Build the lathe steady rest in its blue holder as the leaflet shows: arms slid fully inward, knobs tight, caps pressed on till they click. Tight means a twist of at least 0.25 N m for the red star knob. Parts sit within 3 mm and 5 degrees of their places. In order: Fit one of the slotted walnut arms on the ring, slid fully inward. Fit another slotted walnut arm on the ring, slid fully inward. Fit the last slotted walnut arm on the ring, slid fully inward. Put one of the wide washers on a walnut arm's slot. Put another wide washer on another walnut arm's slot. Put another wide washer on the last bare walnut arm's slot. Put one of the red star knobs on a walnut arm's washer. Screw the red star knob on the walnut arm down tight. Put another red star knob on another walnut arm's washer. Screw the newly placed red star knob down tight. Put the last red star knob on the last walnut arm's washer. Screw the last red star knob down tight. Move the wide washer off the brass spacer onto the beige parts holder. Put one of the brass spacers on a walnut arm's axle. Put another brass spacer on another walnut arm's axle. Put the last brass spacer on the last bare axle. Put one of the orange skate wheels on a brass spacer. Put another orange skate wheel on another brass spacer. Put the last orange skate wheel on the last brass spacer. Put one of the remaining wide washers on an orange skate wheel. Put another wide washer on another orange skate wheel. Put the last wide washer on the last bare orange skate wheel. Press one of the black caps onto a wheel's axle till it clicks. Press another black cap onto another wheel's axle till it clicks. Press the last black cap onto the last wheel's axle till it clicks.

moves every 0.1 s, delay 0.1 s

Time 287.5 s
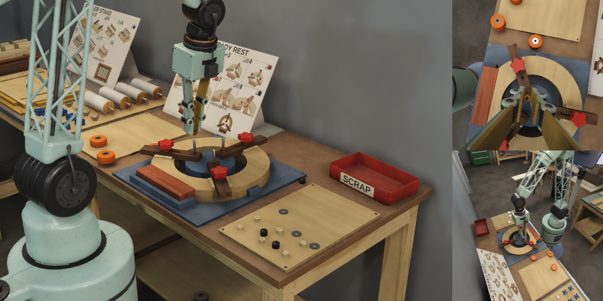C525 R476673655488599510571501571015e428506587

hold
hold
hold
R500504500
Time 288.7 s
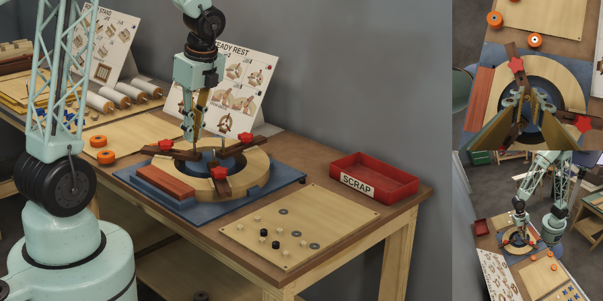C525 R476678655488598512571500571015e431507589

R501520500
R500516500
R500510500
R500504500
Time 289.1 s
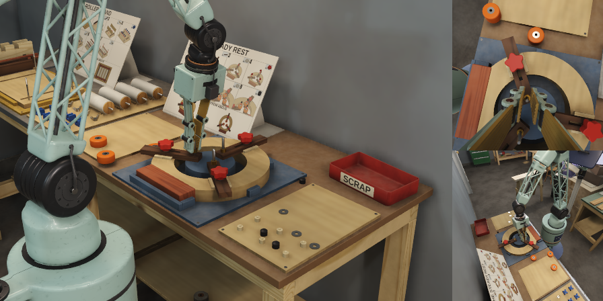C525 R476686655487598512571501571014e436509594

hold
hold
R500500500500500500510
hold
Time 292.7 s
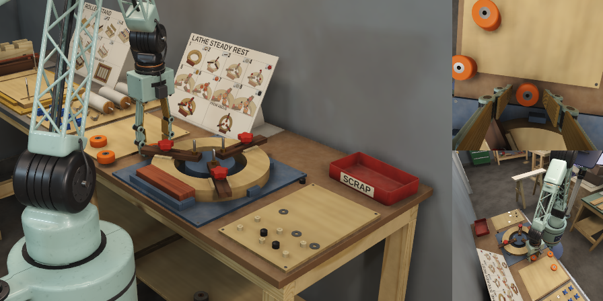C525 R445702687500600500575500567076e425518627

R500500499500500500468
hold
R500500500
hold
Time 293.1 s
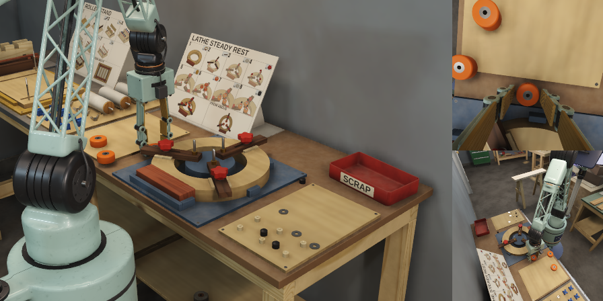C525 R445702687500600500575500567053e425518627

hold
hold
R500498500
R500489500
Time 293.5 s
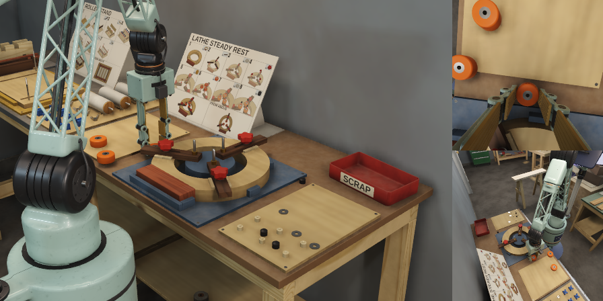C525 R445702687500600500575500567052e425518627

R500479500
R500475500
R500478500
R500488500
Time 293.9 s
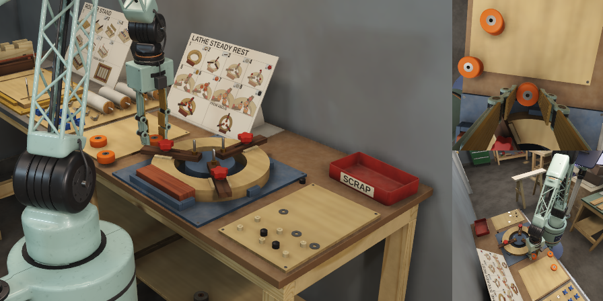C525 R445692687500600501575499567052e422514619

hold
R500501501
hold
R500498499
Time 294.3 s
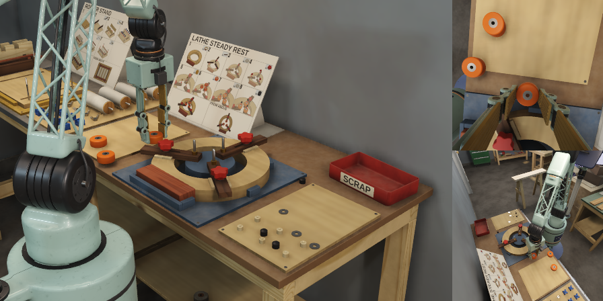C525 R445691687500600500575500567052e422514618

R502491498
R505482495
R512475487
R521472478
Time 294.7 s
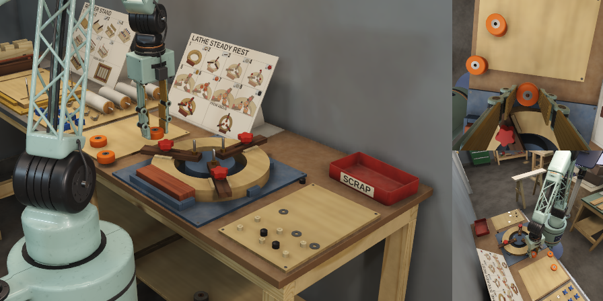C525 R447685685500600501575499567052e421511611

R528474471
R531478469
R532480467
R533480466
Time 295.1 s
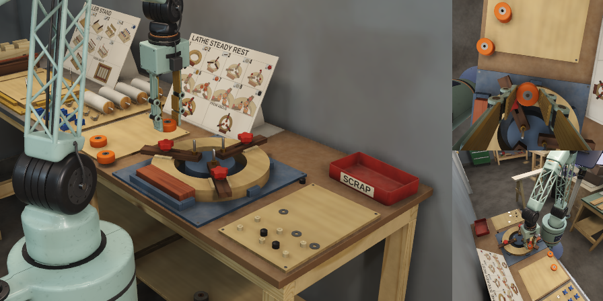C525 R460674672498600502575500567052e421507595

R533481465
R533484466
R529497469
R524510475
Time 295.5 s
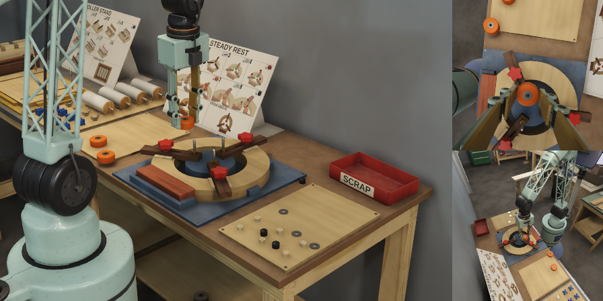C525 R474668657498600503575500567052e422505585

R514518486
R505517495
R500510500
hold
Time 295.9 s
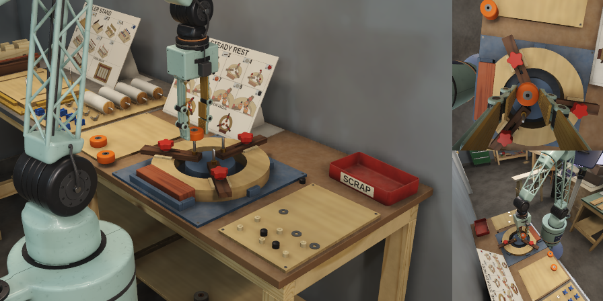C525 R478674653500600500575500566052e425506589

R500500500
hold
hold
hold
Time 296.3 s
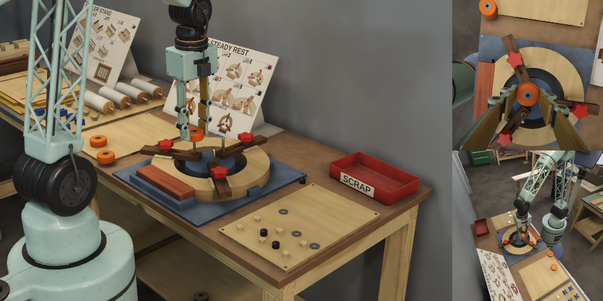C525 R478674653500600500575500567052e425506589

R499504500
R499507500
R500505500
R500501500
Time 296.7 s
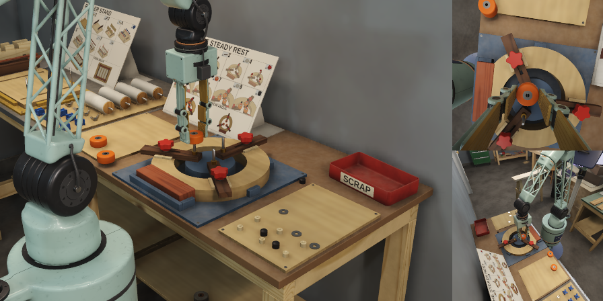C525 R477677653500600500575500567052e426506590

hold
hold
R500509500
R500517500
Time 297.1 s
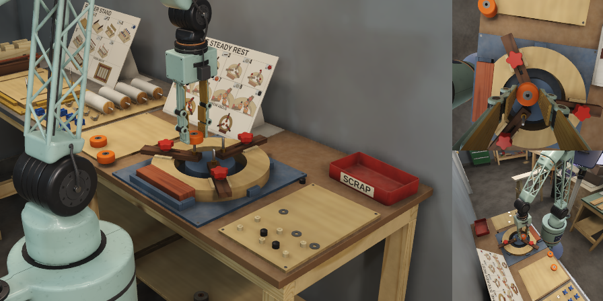C525 R477678653500600500575500567052e427507591

R500519500
R500514499
R500507500
hold
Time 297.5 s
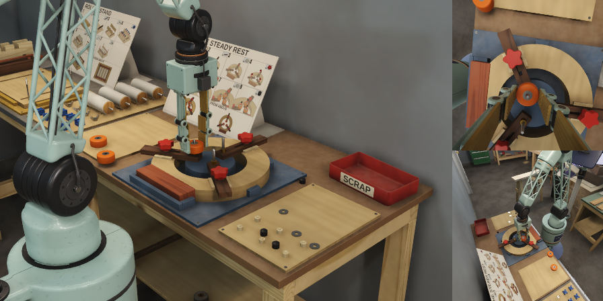C525 R477684653500600500575500567052e430508595

hold
hold
R500500500500500501515
hold
hold
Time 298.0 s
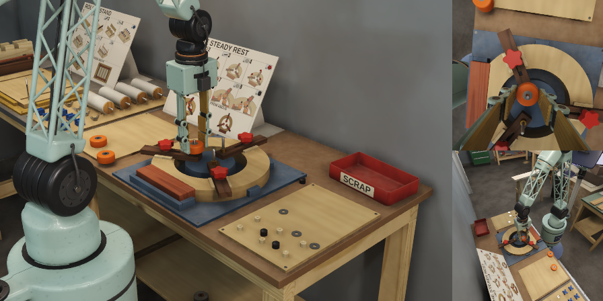C525 R477684653500600500575500567052e430508595

hold
R500499500
R500490500
R499479500500500499509
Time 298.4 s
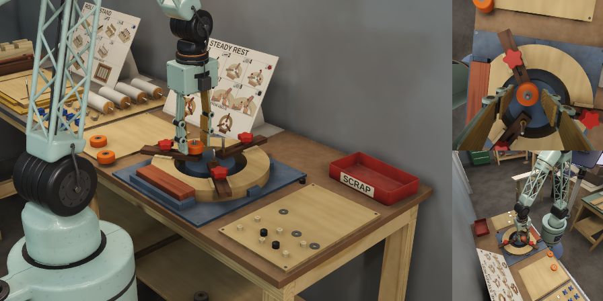C525 R477684653499600500575501567067e430508594

R492468502
R482465504
R466479507
R453498510
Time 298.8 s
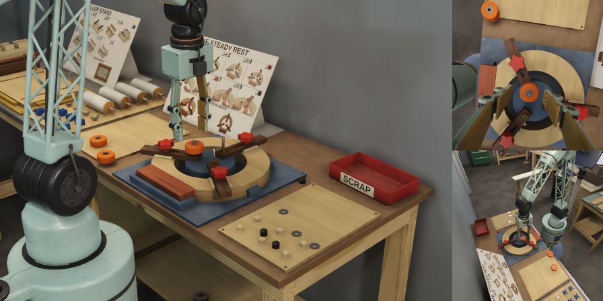C525 R472670655501600501575499566076e419505584

R447510512
R446513511500500502500
R446514511
R446515511
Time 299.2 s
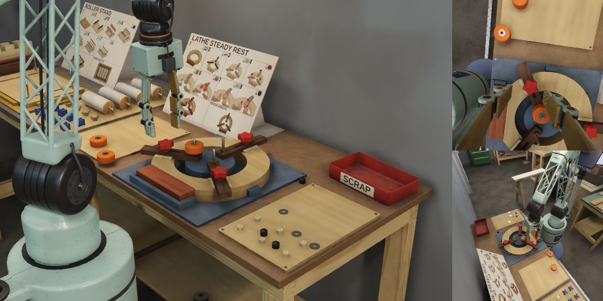C525 R449674659503600499575498566076e413504586

R446515511
R447515510
R448514510
R453513509
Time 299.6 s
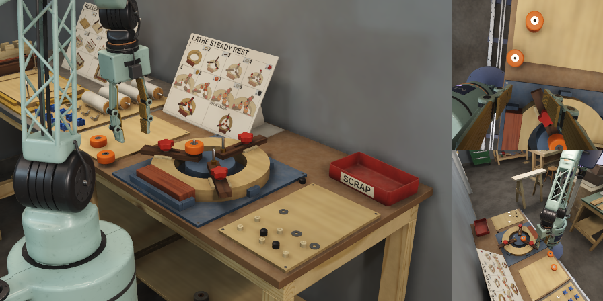C525 R429679664504600499575498566076e409505590

R464510507
R475507504
R487504502
hold
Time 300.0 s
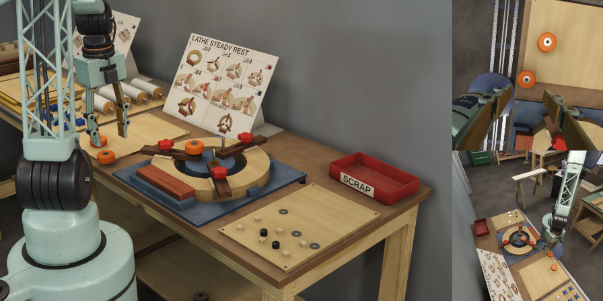C525 R414684667503600499575498566076e406506595

hold
R496507503
R493515507
R492521509500500501500
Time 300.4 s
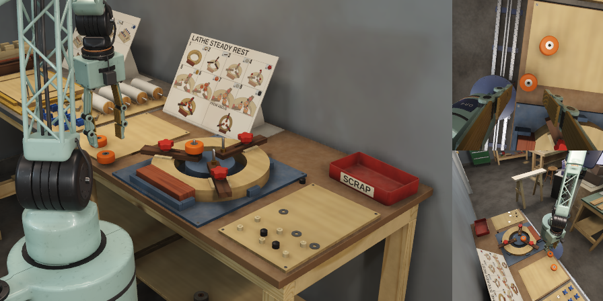C525 R412685667500600500575500566076e406506597

R494523507
R496522505
R498519501
R500514499
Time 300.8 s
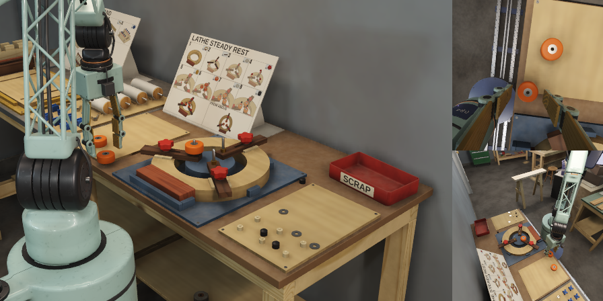C525 R409695671500600499575501566076e406510609

R500511500
R500505500
R500501500
hold
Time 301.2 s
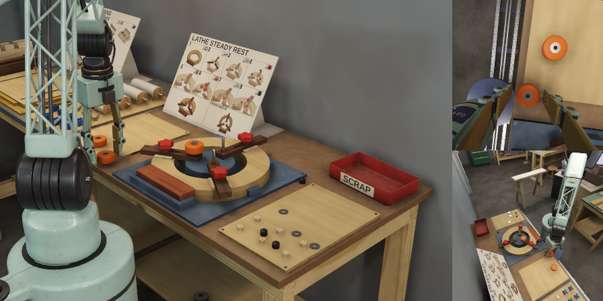C525 R409700671500600500575501566076e406511614

R500500500500500500467
hold
hold
hold
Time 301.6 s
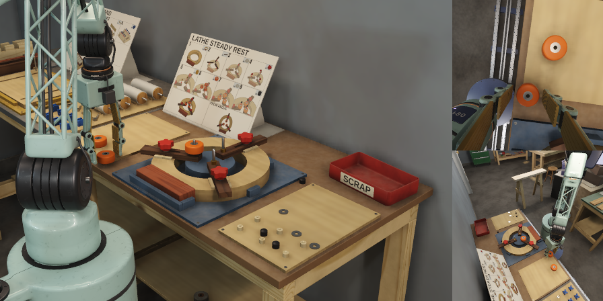C525 R409699670500600500575500566061e406511614

hold
hold
hold
hold
R500495500
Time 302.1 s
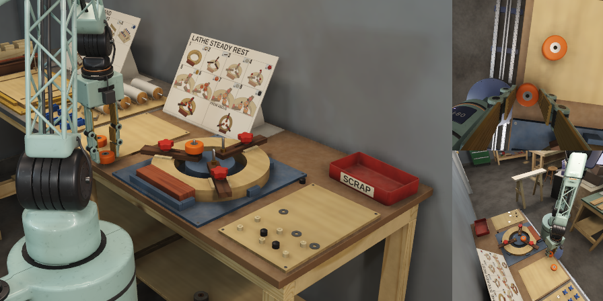C525 R409699670500600500575500566053e406511614

R500484500
R500476500
R500475500
R500483500
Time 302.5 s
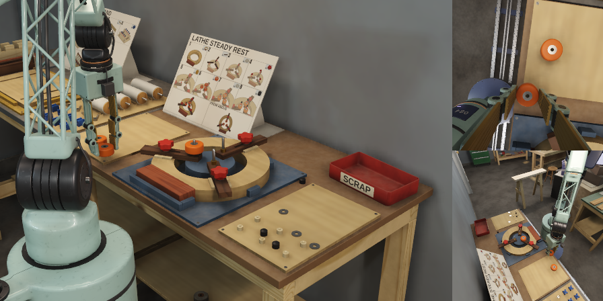C525 R409691670500600500575500566053e406508604

hold
hold
R500500501
hold
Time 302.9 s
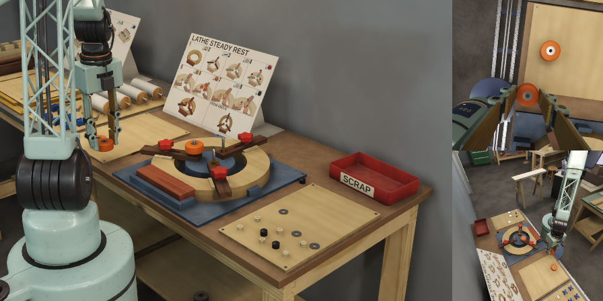C525 R409689670499600500575501566053e406508603

R503497499
R510492496
R521487491
R533485486
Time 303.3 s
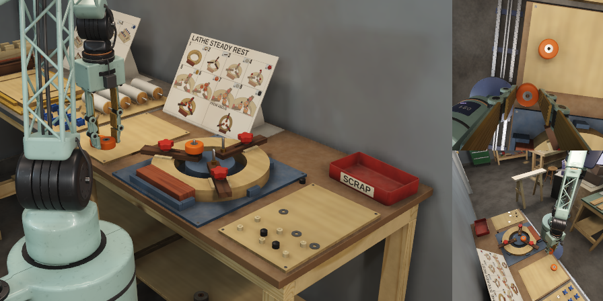C525 R412687669499600500575501566053e406507601

R542486484
R546486482
R547487481
R547487480
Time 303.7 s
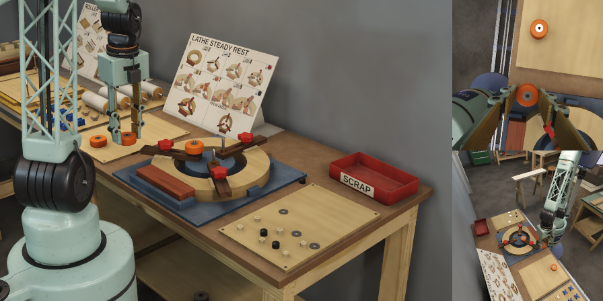C525 R433680661496600502575502566053e412505588

R548487480
R548487480
R547487481
R547487481
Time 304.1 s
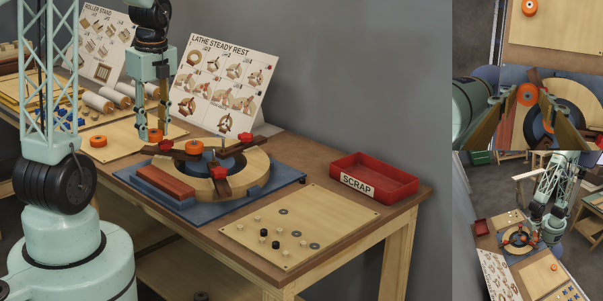C525 R451674654496600502575501566053e414504582

R548487481
R548487481
R547488481
R547489480
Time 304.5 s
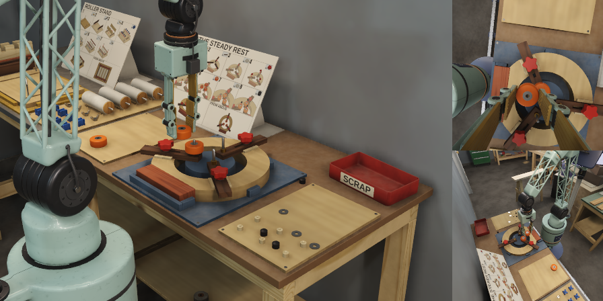C525 R472668646497600502575501566053e417504578

R544497482
R539510485
R527519490
R512520495
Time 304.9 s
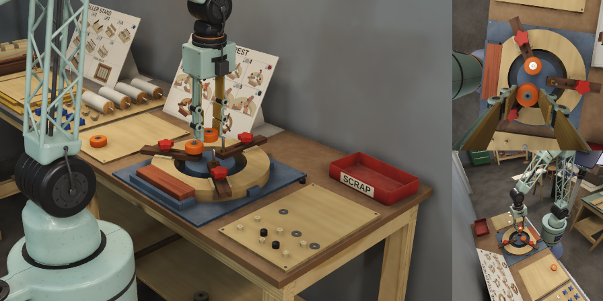C525 R490670638497600501575502566053e427505582

R502515498
hold
hold
hold
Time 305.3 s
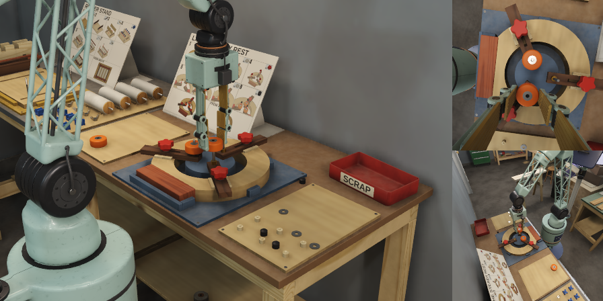C525 R491674638500600500575500566053e429506583

hold
R501502501
R501504501
R500505500
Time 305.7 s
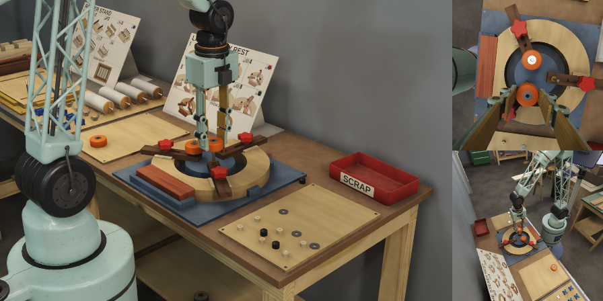C525 R491675638500600500575500566053e429506584

R500504500
R500503500
hold
hold
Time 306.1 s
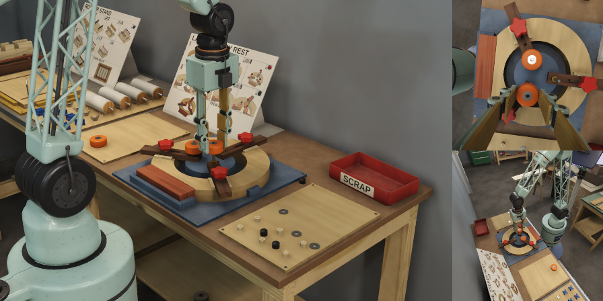C525 R491676638499600500575500566053e430506585

hold
R500509500
R500517500
R500519500
R500513500
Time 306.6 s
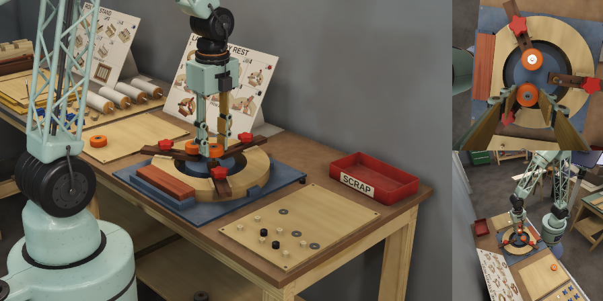C525 R491681638499600500575501566053e434508588

R500507500
hold
hold
hold
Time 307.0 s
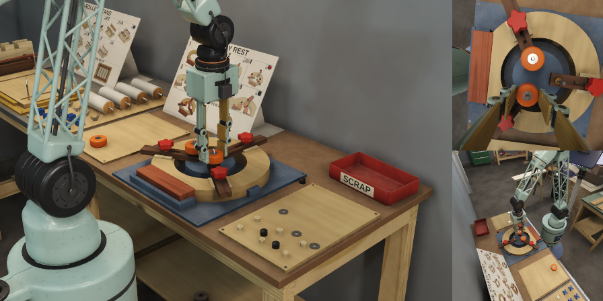C525 R491684638500600500575500566053e435508589

R500500500500500500515
hold
hold
hold
hold
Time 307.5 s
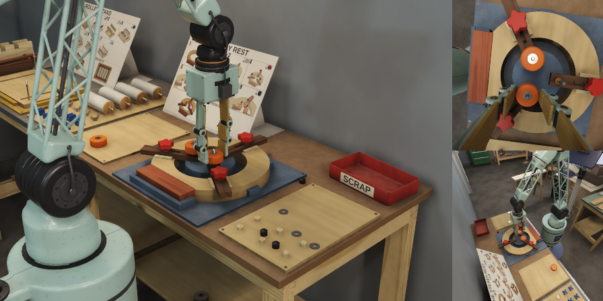C525 R491684638500600500575500566065e435508589

hold
R500495500
R500486500
R497475502500500500508
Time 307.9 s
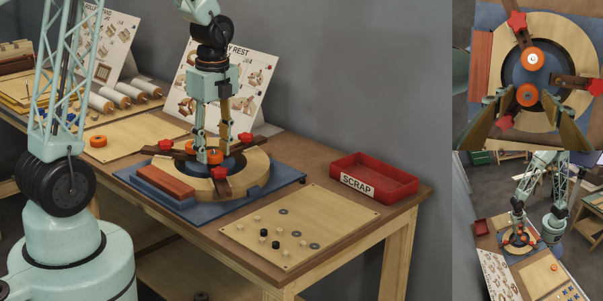C525 R491682638500600500575500566068e433507587

R493465505
R483468512
R469482520
R460497527
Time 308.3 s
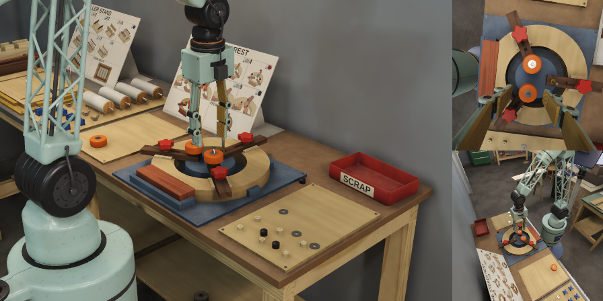C525 R487670640500600500575500566076e424505581

R456505529
R456508529
R456509528
R456509528
